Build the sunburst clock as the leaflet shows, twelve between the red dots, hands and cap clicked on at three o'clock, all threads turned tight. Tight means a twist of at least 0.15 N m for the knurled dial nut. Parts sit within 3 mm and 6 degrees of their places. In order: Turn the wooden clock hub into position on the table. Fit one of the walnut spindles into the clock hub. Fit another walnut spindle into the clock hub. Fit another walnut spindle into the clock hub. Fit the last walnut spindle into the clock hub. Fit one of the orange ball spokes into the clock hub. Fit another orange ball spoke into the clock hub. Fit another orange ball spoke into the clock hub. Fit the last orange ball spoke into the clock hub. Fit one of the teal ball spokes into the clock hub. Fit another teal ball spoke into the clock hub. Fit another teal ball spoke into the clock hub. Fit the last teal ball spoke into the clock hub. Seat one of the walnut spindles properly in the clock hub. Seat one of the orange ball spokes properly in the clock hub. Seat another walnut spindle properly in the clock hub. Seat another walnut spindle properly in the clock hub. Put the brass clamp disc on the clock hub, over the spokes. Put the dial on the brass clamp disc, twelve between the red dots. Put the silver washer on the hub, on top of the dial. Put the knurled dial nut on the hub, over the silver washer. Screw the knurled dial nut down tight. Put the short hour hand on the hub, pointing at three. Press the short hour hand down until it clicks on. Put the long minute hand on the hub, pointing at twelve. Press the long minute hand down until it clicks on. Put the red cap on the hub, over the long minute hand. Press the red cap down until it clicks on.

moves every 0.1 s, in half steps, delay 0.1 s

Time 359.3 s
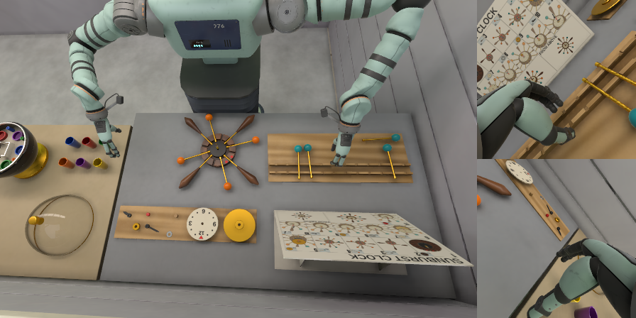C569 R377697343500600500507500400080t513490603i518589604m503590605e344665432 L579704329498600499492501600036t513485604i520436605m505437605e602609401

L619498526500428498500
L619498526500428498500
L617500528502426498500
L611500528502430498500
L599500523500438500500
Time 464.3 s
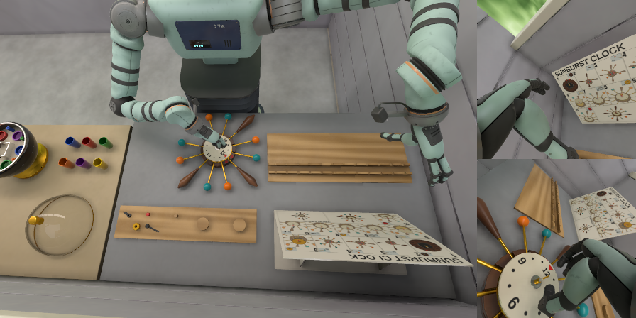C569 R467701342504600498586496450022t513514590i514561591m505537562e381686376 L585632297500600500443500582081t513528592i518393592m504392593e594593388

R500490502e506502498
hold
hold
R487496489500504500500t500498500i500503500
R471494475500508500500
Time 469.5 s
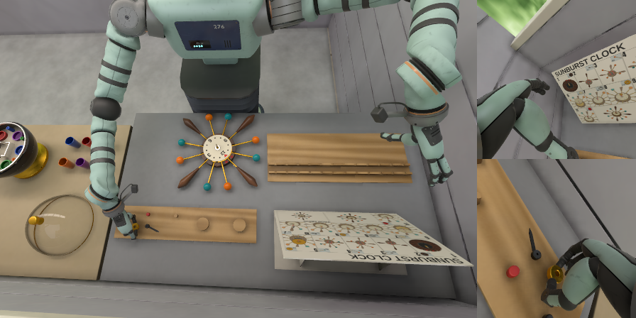C569 R395717270499600500526501404010t514523590i514556591m505537554e376671364 L585632297500600500443500582081t513528592i518393592m504392593e594593389

R519446523500466500500
R532452536500444500500
R540462544500426500500
R546472548500418498500
R548480548500416498500
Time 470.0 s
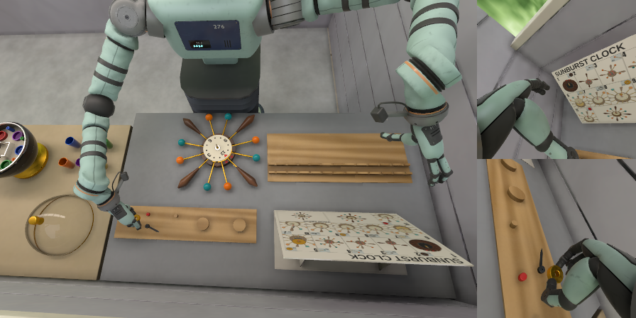C569 R403706278499600500568501427011t514523590i514556591m505538553e372668365 L585632297500600500443500582081t513528592i518393592m504392593e594593388

R548484548500416500500
R546488550502416500500
R548490550502416500500
R548492548502416498500
R548492548502416498500
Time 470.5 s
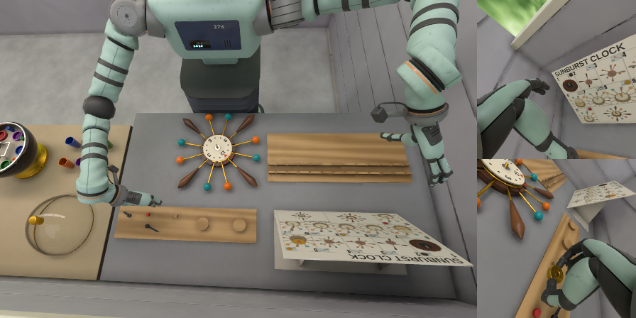C569 R416703291499600499600501496011t514523590i514556591m505538553e377665359 L585632297500600500443500582081t513528592i518393592m504392593e594593388

R548494550502416500500
R546496550500416500500
R546496550500416500500
R548496550502416500500
R548498548502416502500
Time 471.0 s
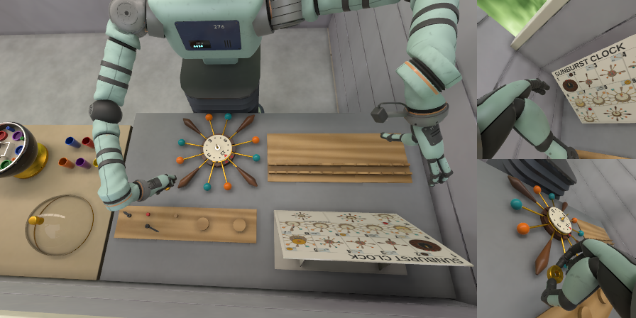C569 R428703303500600498578501563011t514523590i514556591m505538553e384662354 L585632297500600500443500582081t513528592i518393592m504392593e594593389

R548498548500414502500e541472472
R548496550500416500500e534458470
R546496550502416500500e534450470
R544498550502418500500e540448470
R546498548502418500500e545448472
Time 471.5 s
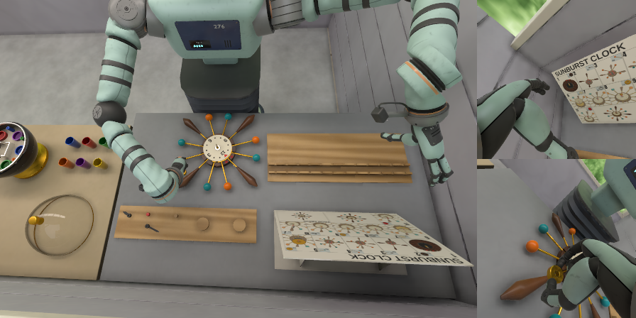C569 R442703317500600499501501600011t514523590i514556591m505538553e396651345 L585632297500600500443500582081t513528592i518393592m504392593e594593389

R546496548500418500500e551450477
R546496550500418500500e553458481
R544496550500418500500e557464487
R544498548500418500500e559470491
R544496546500420500500e560472493
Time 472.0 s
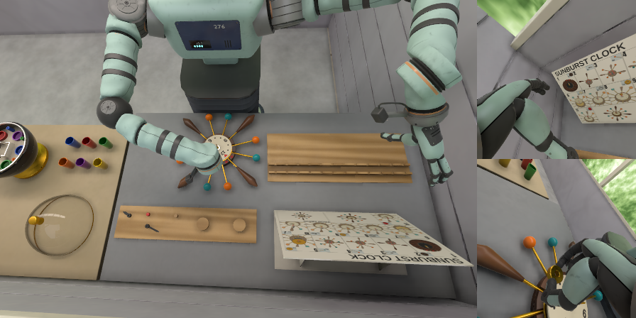C569 R455703330500600499429501571011t514523590i514556591m505538553e410639341 L585632297500600500443500582081t513528592i518393592m504392593e594593389

R542498546500424502500e556482497
R538498542500430500500e552484499
R532498536500442500500
R525498527500454500500e532496504
R517498519500468500500e524494503
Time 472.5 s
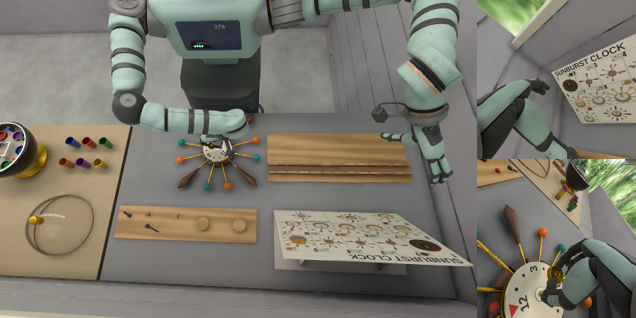C569 R465703341500600499401500513011t514523590i514556591m505538553e422635340 L585632297500600500443500582081t513528592i518393592m504392593e594593388

R509500514500480500500e516494503
R504498508
R500498504500498498500
R498498502
hold
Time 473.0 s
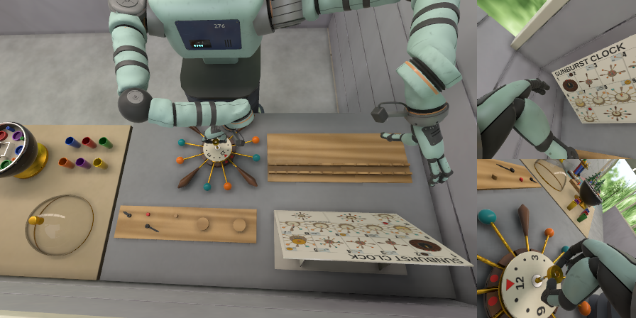C569 R467704343500600499400500499011t514523590i514556591m505538553e424634341 L585632297500600500443500582081t513528592i518393592m504392593e594593388

R498498502
R498508500502500502500
R496518500504500504500
R498524500
R498524500
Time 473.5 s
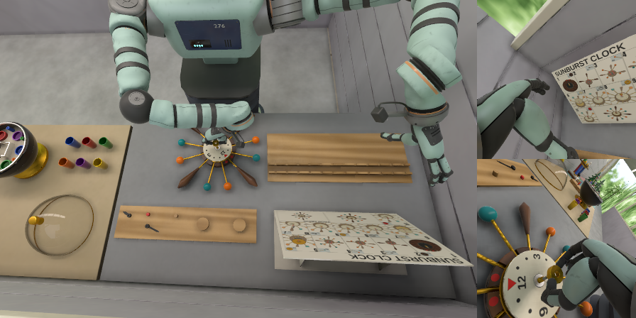C569 R467707343498600501400498500011t514523590i514556591m505538553e425637341 L585632297500600500443500582081t513528592i518393592m504392593e594593388

R498522502
R498516502
R498512502
R498510502
hold
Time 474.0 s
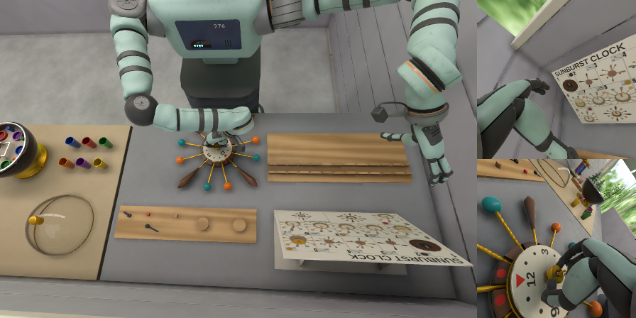C569 R467712343498600501400498500011t514523590i515555591m505538553e425642342 L585632297500600500443500582081t513528592i518393592m504392593e594593388

hold
R498500502498522498500
R498500504498550498500
R498500504498576498500
R498500502498598498500
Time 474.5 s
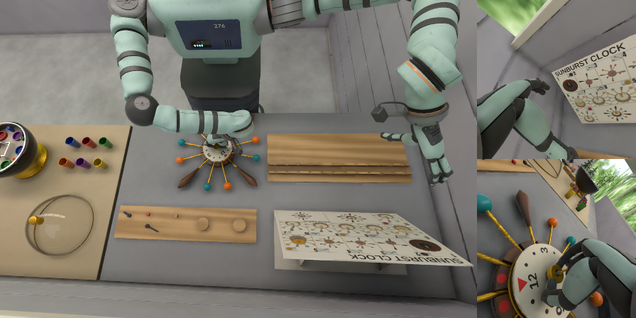C569 R467713343500600500403499525011t514523590i515555590m505538553e425641342 L585632297500600500443500582081t513528592i518393592m504392593e594593388

R498500502500608498500
R498498502500608500500
R498498502500608500500
R498500502500610498500
R498500502500610498500
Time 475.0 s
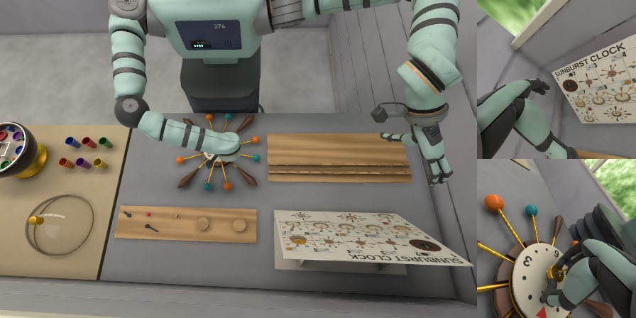C569 R468713343500600499469500595010t514523590i515555591m505538553e412642341 L585632297500600500443500582081t513528592i518393592m504392593e594593388

R498498502500610500500
R498498502500610498500
R498500502500608498500e411502518
R498500502500610498500
R498498500500606498500
